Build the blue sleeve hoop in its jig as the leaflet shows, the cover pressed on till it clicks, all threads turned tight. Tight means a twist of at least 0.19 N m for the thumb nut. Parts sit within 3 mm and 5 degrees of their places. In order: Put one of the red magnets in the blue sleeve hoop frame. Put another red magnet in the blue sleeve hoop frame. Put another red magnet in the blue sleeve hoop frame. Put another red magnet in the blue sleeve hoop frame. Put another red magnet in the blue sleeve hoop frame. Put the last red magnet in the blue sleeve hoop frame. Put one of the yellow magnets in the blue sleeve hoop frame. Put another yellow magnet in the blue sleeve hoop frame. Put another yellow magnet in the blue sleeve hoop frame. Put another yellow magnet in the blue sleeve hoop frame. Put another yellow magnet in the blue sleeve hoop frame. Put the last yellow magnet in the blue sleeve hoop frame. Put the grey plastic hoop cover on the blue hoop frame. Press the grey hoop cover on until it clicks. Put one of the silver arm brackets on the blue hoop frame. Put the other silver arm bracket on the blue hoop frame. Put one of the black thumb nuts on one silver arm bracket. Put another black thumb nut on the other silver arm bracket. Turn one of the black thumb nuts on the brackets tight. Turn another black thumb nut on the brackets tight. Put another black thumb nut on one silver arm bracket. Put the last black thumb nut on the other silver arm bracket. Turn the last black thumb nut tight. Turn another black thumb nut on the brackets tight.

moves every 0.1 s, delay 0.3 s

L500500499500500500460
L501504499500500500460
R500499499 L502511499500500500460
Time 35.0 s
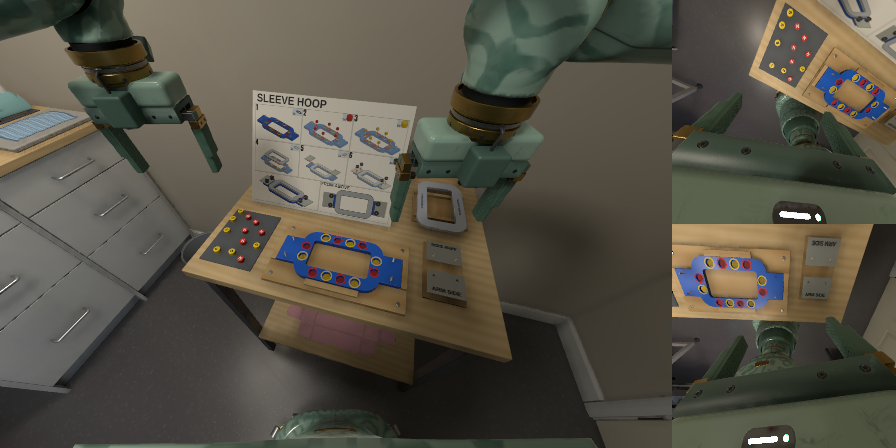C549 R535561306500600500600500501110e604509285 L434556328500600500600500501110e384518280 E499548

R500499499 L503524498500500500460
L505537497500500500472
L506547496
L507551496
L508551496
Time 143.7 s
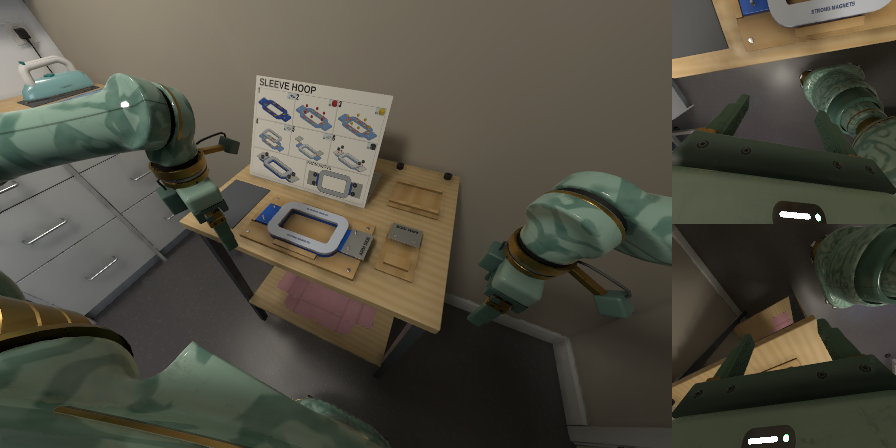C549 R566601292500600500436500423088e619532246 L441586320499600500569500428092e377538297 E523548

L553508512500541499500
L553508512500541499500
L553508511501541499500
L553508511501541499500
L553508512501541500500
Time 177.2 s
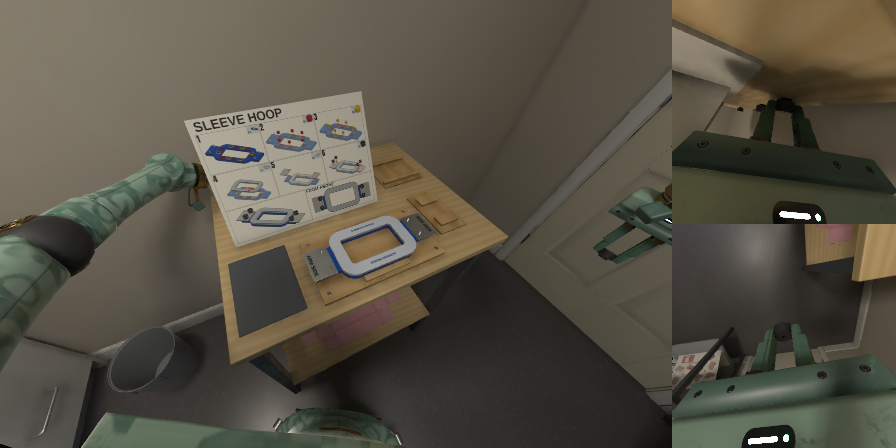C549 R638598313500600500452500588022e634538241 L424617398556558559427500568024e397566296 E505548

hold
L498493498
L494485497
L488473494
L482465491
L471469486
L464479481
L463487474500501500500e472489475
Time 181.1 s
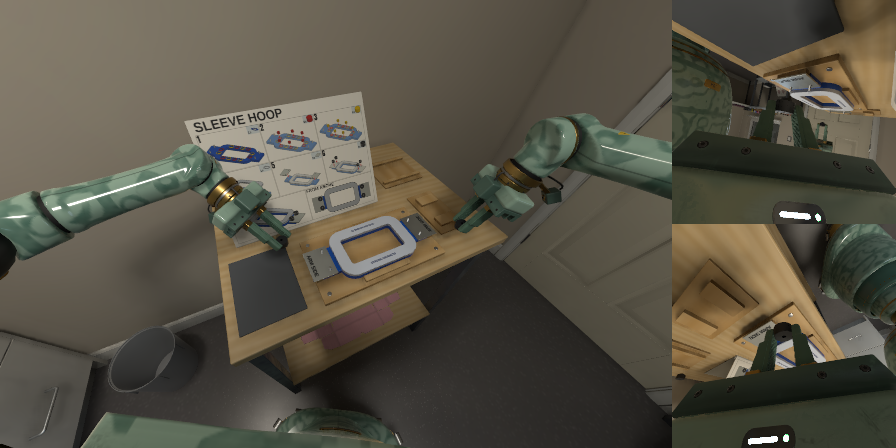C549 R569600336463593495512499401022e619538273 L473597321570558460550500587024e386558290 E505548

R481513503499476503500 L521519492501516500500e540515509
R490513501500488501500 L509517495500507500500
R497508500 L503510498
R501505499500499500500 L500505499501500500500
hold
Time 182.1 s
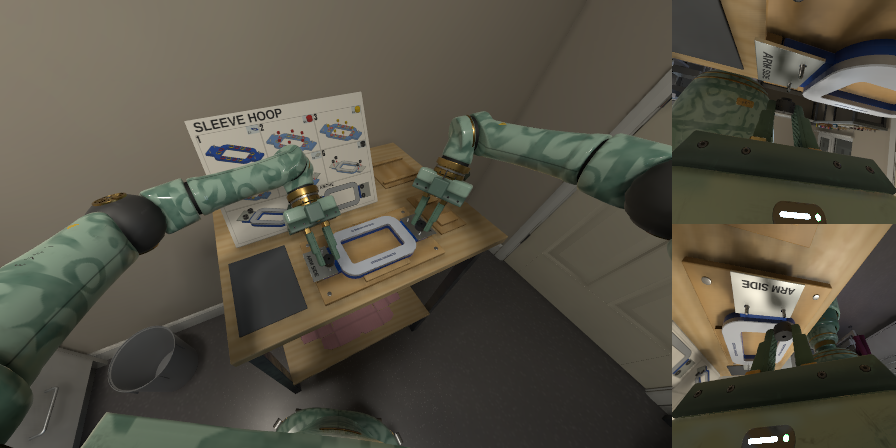C549 R551606339470588464577500436022e593541294 L495604314538559429588500547024e420565306 E505548

hold
R501499499
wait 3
R501502500 L501503500
R503504500 L502506499
R503505499 L501506498
R502505499 L500505498
R500505499 L500505498
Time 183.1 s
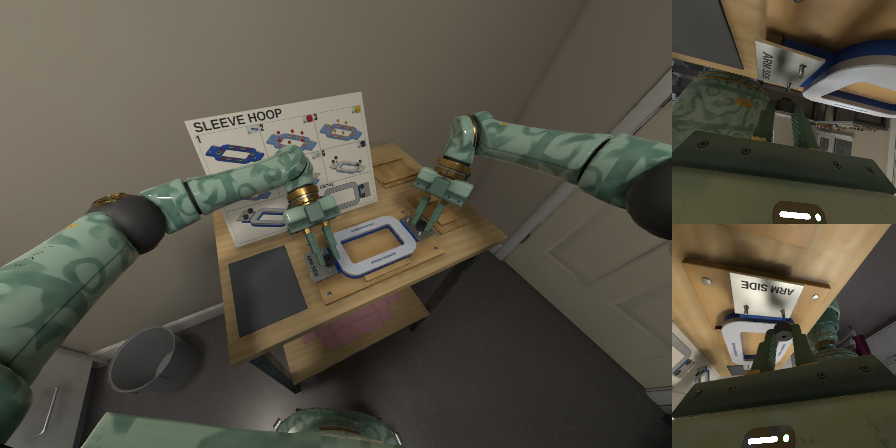C549 R552606339470588464577500436022e593541293 L495605314538559429588500547024e420565306 E505548

R499505500 L500506499
R500503500
hold
hold
hold
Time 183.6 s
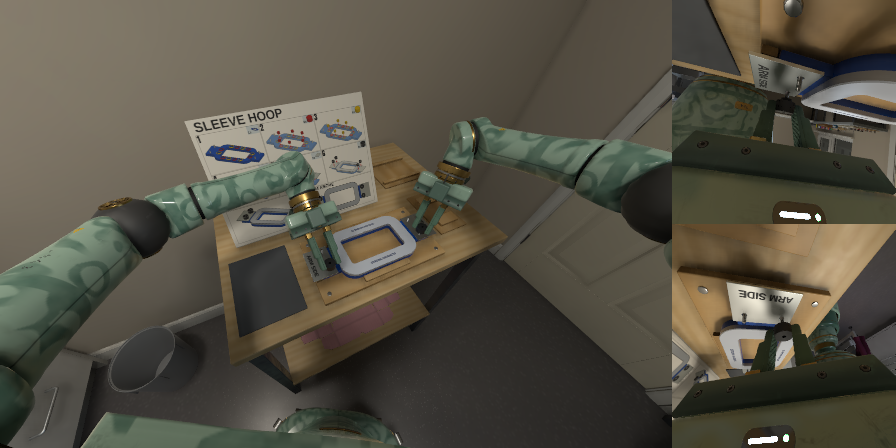C549 R553608339470588464577500436022e593542294 L495608314538559429588500547024e421567306 E505548

R499500499500500500511 L500499500500500500510
L500499500500500500509
hold
R500499500
R500499500501500500500
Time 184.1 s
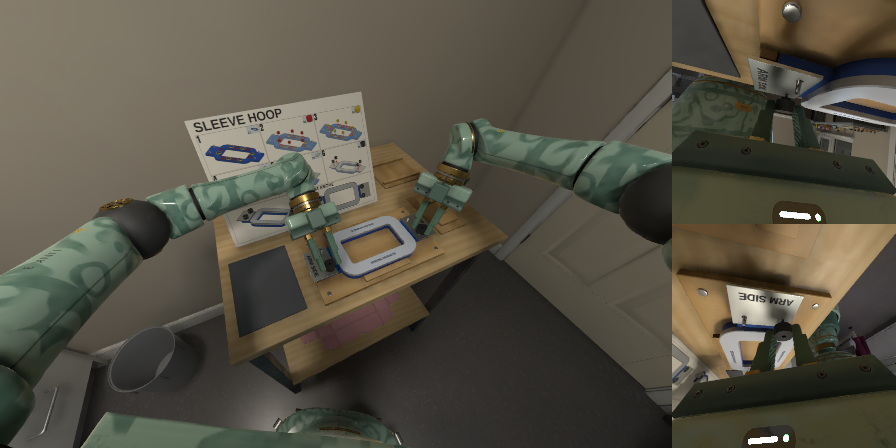C549 R552609339470588464577500436033e593543294 L495608314538559429588500547034e421567306 E505548

R501500500504499498500 L500500500502500501500
R501501499508497494500 L500501500506500503500
R502501500515494489500 L500501499511500505500
R502502500521491485500 L499501499515500507500
R502501501523485485500 L499502499517500509500
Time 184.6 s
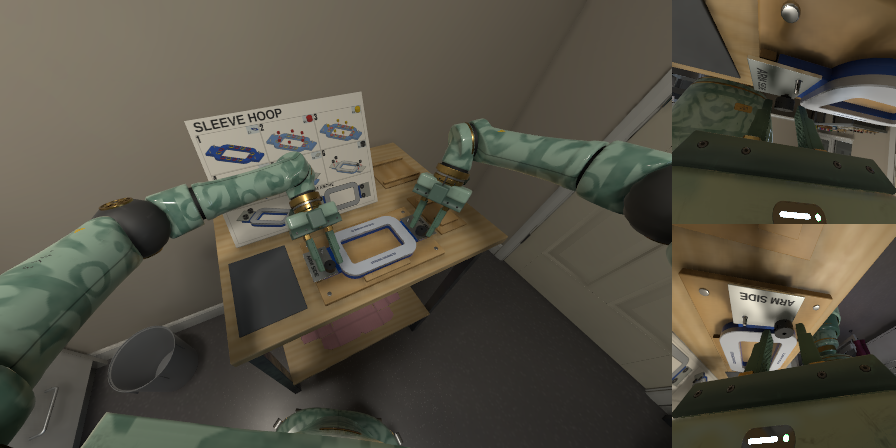C549 R553610339473590467578500437033e593542293 L495609314537561430588500547033e421567305 E505548

R501501501521480488500 L500502500517500509500
R501500501514477494500 L500501501517500509500
R500500500506476498500 L499501501517500509500
R500500500501481499500 L499501501518500509500
R500499499500488500500 L499500501518500509500
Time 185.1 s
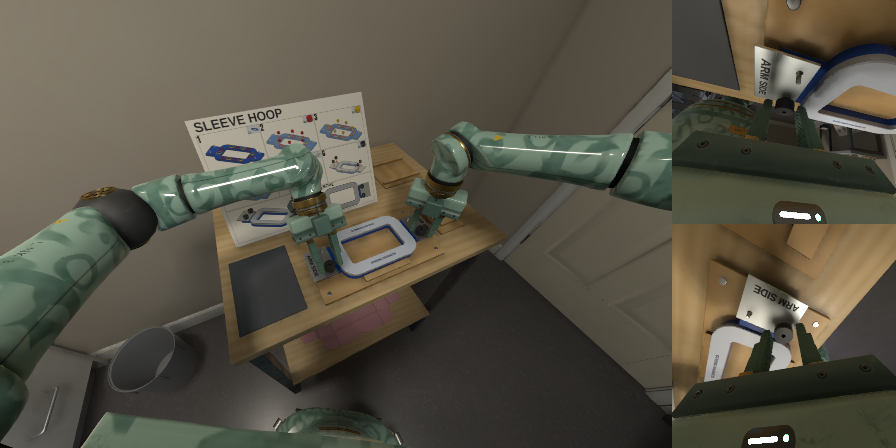C549 R553611340499600498592500460033e599535290 L495610314526583450589500547033e418562306 E505548

R500499499 L499499501518500509500
L500500500517500509500e507490504
R500500500499500500500 L500500501516500509500
L499499502515500508500
R500499499500500500500 L499499501511500505500
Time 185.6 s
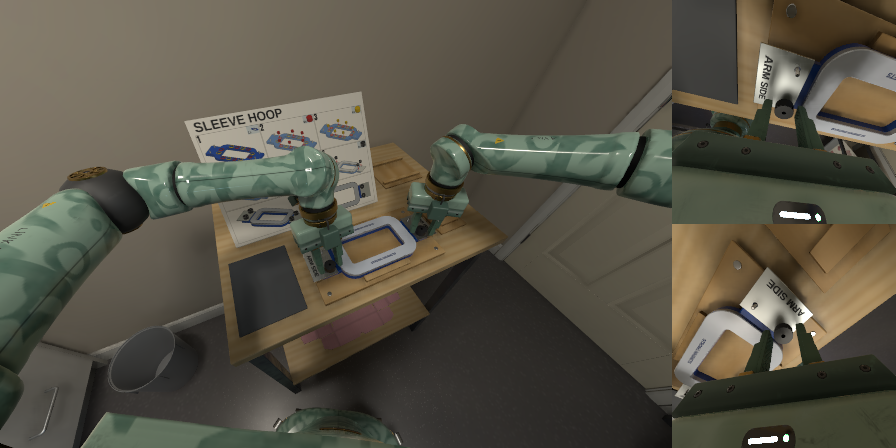C549 R553610340500600500599500483033e600534289 L495610315511597480589500546033e419555308 E505548

R500499499 L499499500506500503500
L499499499503500502500
hold
hold
R500500499 L501500499
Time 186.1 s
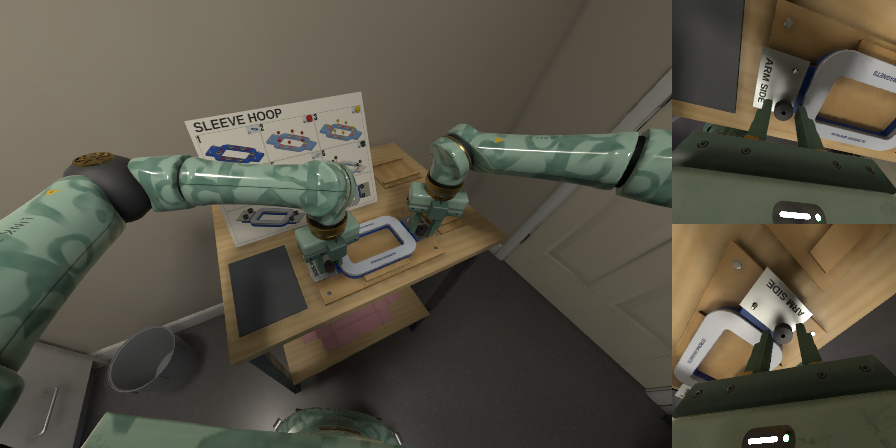C549 R553610340500600500599500483033e600534289 L495610315501600500588500547033e422551310 E505548

R500500499500502500481 L501500498500502500481
R500500499500512500500 L501500498500512500500
R499500499500525500500 L500500499500525500500
R500500500500541500500 L500500499500541500500e500514498
R500500500500552500500 L500500499500553500500
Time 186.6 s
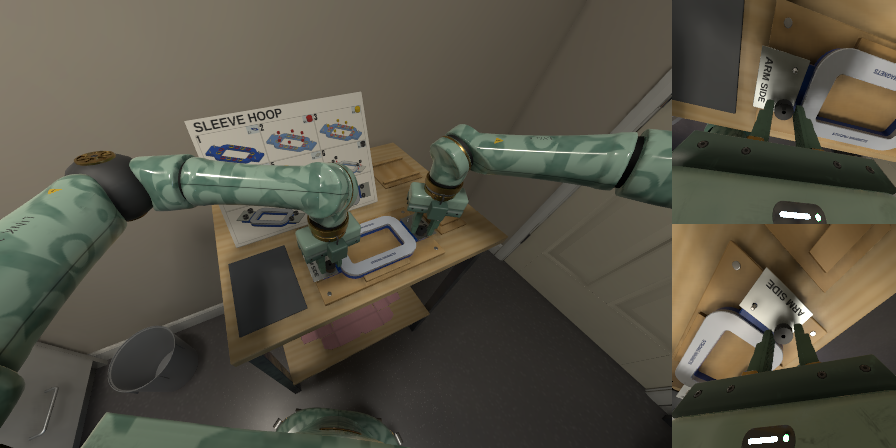C549 R553611340500600500598500480024e600534289 L495610315500600500590500544024e423550310 E505548

R500500500499558500500 L500500500500558500500
R500500499499560500500 L500500500500559500500e502516496
R500500499499560500500 L500500500500560500500
R500500499499559500500 L501500499500560500500e503517496
R500500499499560500500 L501499499501560500500
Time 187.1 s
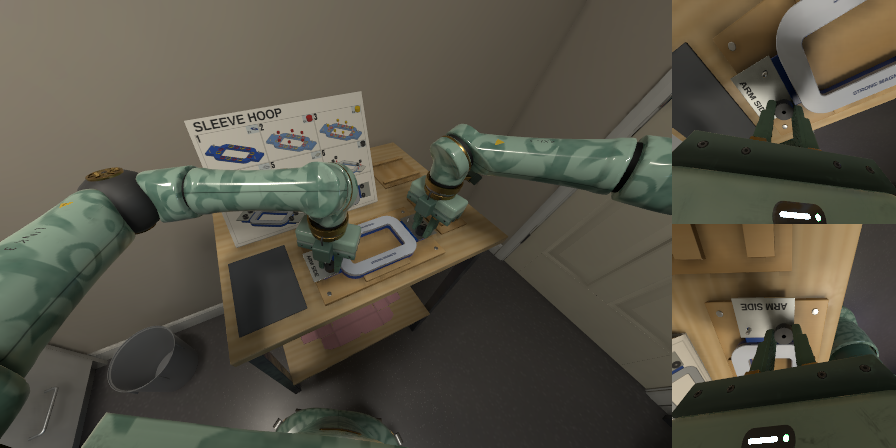C549 R553610340500600500550500413024e601536289 L495610315500600500592500461024e423556309 E505548

R500499499499560500500 L501499499501559500500e503517495
R500499499499559500500 L501499500501559500500
R500499499499559500500 L501499500501559500500e505517494
R500499499499560501500 L501499500501560500500
R500499499499560501500 L501499500501560500500e506518493
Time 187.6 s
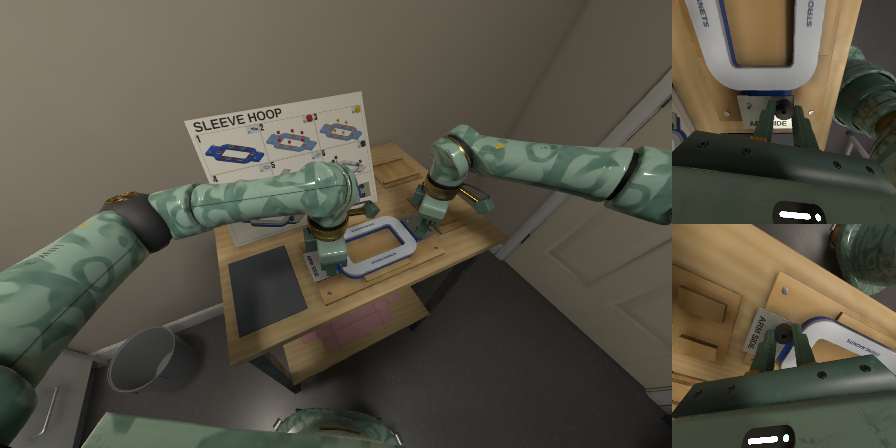C549 R553611340500600501446501416024e602540288 L495610315500600500508500400024e424565307 E505548

R500499499499559501500 L501499500501559500500
R500499499499560501500 L501499500501560500500
R500499499499559501500 L501499500501559500500e502506498
R499499500499559501500 L501499500501559499500e500502499
R499499500499560500500 L501499500501560499500e499500500
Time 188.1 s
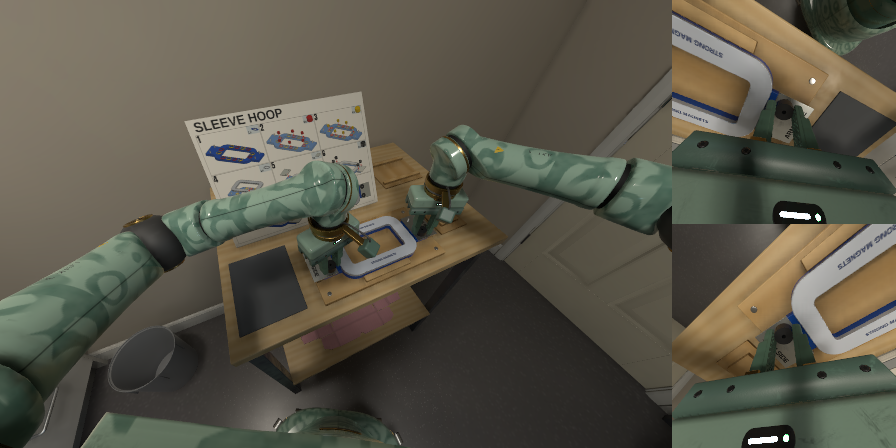C549 R554611340500600500400500509024e602545288 L495610315500600499415499447024e426574304 E505548

R499499500500560500500 L501499500501560499500e500501500
R500499499500559500500 L501499500501560499500e500500500
R500499499499559500500 L501499500501559499500
R500499500499559501500 L501499500501559499500e500501499
R500499500499558501500 L501499499501558500500e500499501
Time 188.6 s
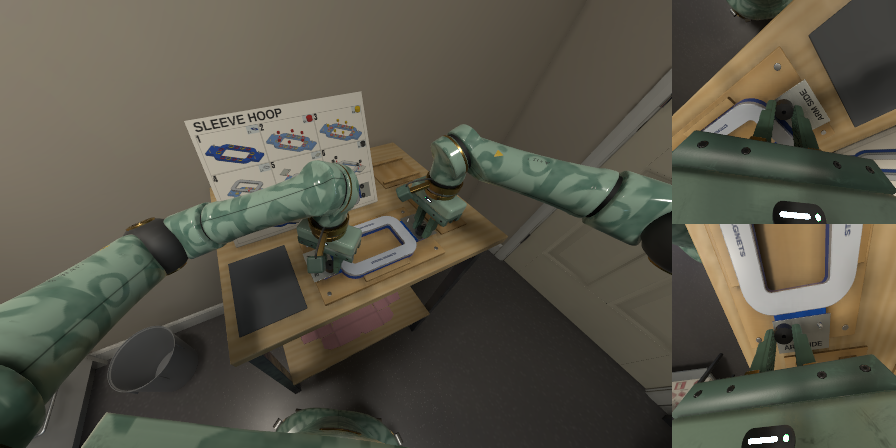C549 R553611340500600500462500593024e602551287 L495610315499600500414500551024e427575303 E505548

R500499500499547500500 L501499500500547500500e500499501
R500499500499532500510 L501499500500532500510
R500499500500507500508 L501499500500507500508
R500500499500482500500 L501499499500482500500
R500500499500460500500 L499499499500460500500
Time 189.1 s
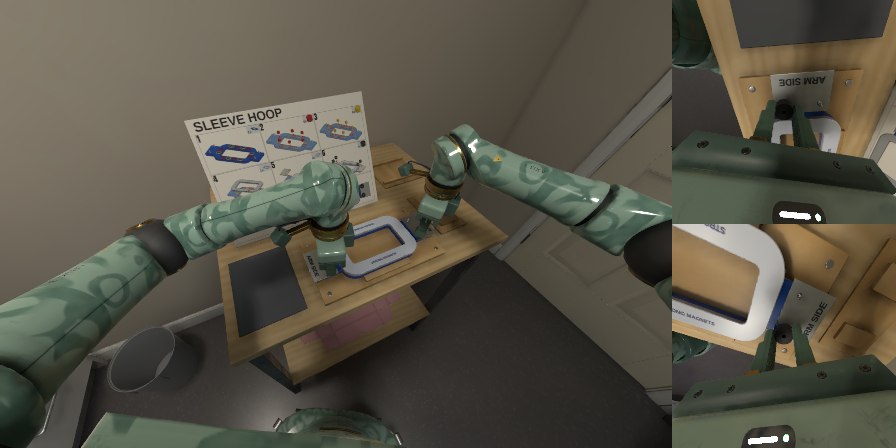C549 R553611340500600500555500584026e601556286 L495610315500600500493500600023e427575303 E505548

R500499499500447500500 L499500499500447500500e494486505
R500499499500441500500 L500500500500441500500
R500499499501441500500 L500500500500440500500
R500500500501441501500 L500499500500441499500e496485505
R499500499500441500500 L500499499500441499500
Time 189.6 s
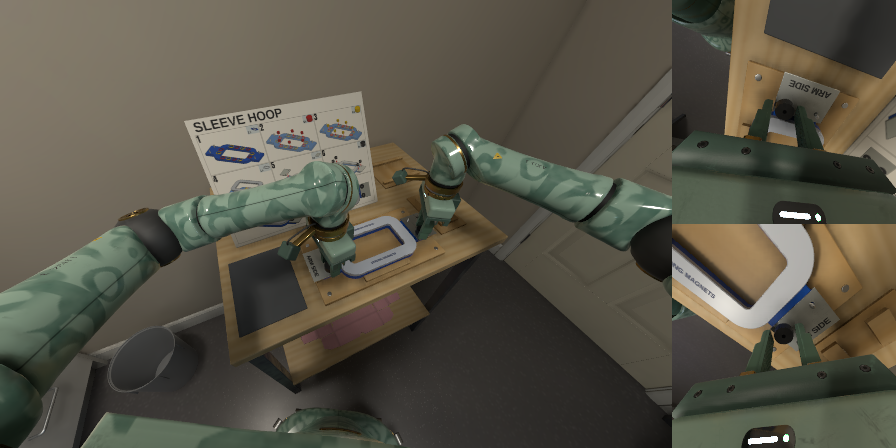C549 R553611340500600500502500600032e602554287 L495610315500600500441500581032e426571305 E505548

R499499499501440500500 L500499499500441500500
R500499500501440500500 L499500499500441500500
R501500500500441500500 L499500500500441500500e498486504
R500500499500441500500 L500499500499440500500
R499499499501441501500 L500499500499441500500
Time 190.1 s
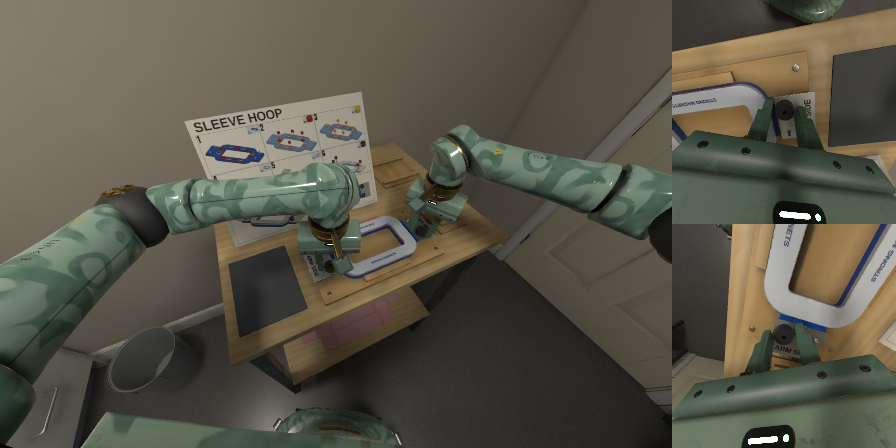C549 R553611340500600500412500548032e602548288 L495610315500600500401500486032e424562308 E505548

R500499499501440501500 L500499499500441500500
R500499499501440500500 L500500499500440500500e499487502
R500499500501441500500 L500500499500441499500
R500499500500441500500 L499500500500441500500
R500500499500441500500 L499499499500441500500
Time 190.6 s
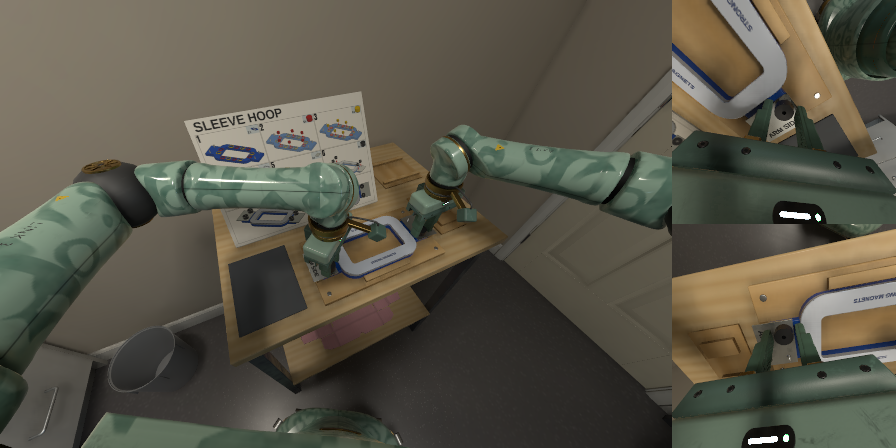C549 R553611340500600500417500444032e602543288 L495610315500600500467500406032e423553310 E505548

R500500499501440500500 L500499499500440500500
R500500499501440500500 L500499499500440500500e501487501
R500499500500441500500 L500499500500441500500
R500499500500441500500 L500500500500441499500
R499499500500441500500 L500500500500441499500
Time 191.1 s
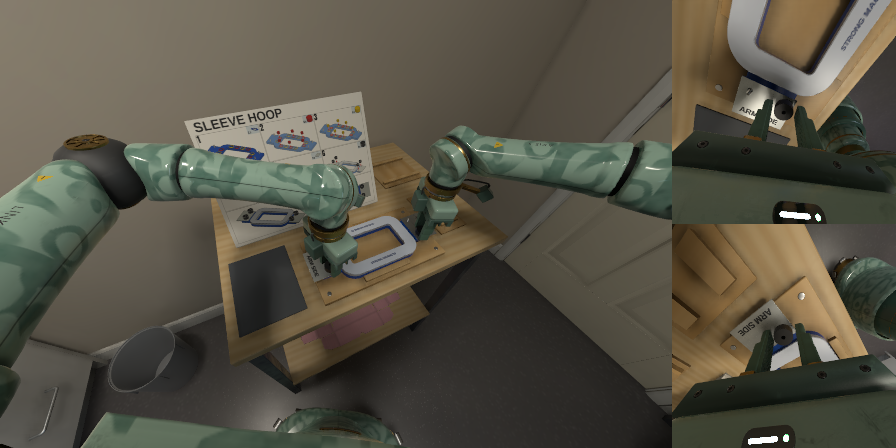C549 R553611340500600500511500401032e601538289 L495611315500600500569500428032e424545311 E505548

R499500499500442500500 L500499499500443500500
R500500499500452500500 L499499499500452500500
R501499499500466501500 L500500499500465500500
R500499500500482500500 L500500499500482500500
L500499500500494500500
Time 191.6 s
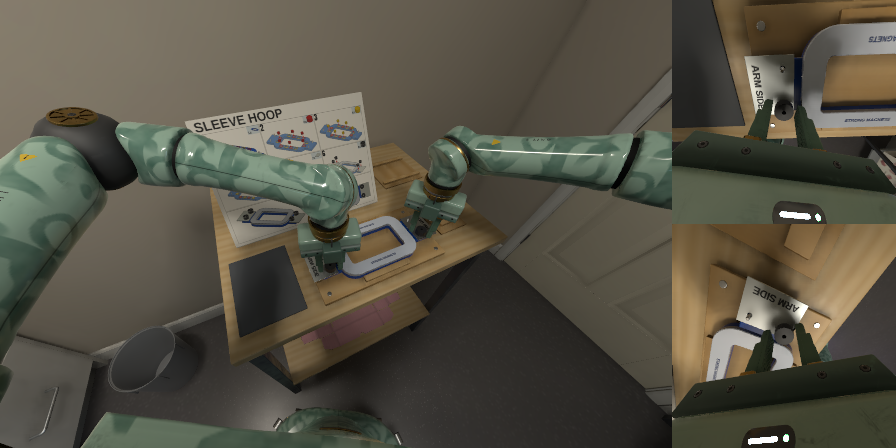C549 R553611340500600500592500461032e600535290 L495611315500600500597500524032e425538311 E505548

R500500500500499500500
hold
R500499499
R500499499500503500482 L500500499500502500482
R500499499500512500500 L500500499500512500500
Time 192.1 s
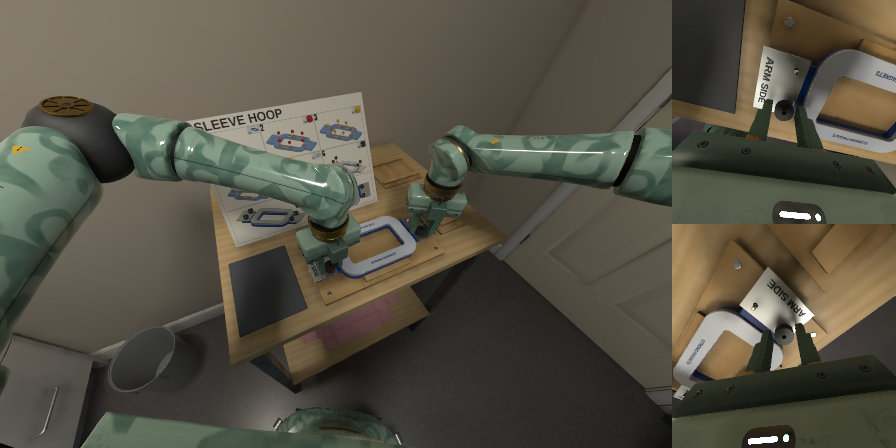C549 R553611340500600500599500484032e599534290 L495611315500600500588500547031e426535311 E505548

R500500500500525500500 L500499499500525500500e496511500
R500500500500541500500 L500499499500541500500
R500500500500553500500 L500499500500553500500
R500500499500558500500 L500499500500558500500
R500499499499559500500 L500499499500559500500
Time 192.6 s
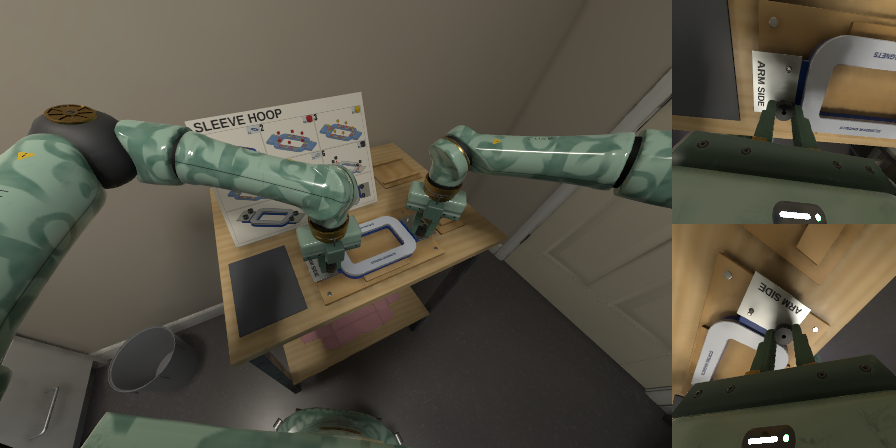C549 R553611340500600500591500459023e599534290 L495611315500600500597500523022e425537311 E505548

R500499499499560500500 L500499499500560500500
R500499499499560499500 L500499499500560500500
R500499499499559499500 L500499500500559500500e498518498
R500499499499559500500 L500499499500559500500
R500499499499560500500 L500499499501560500500
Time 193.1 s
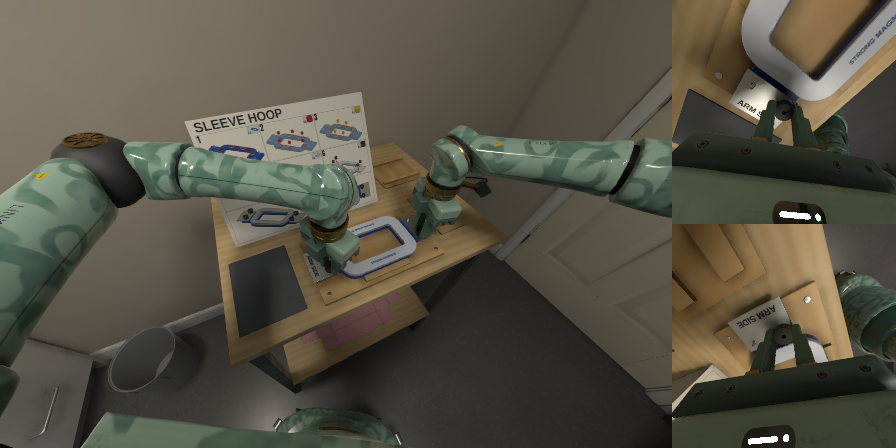C549 R553611340500600500508500400023e601537289 L495611315500600500567500425022e424545311 E505548

R500499499499560500500 L501499499501560500500
R500499499499560500500 L500499499500560500500
R500499499499559500500 L500499500500559500500e501517497
R500499499499559500500 L501499500501559500500
R500499500499560500500 L501499499501560500500
